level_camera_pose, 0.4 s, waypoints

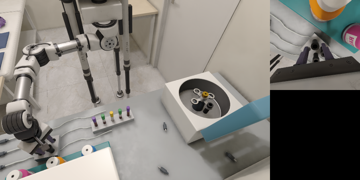R -370 682 232, 0 100 0, -39 0 -92, 44. Base. Camera 775, 2 77 64, 100 -3 0
R407670308500600500461500408044 B500500500

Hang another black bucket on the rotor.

R407674308500600499461500408044
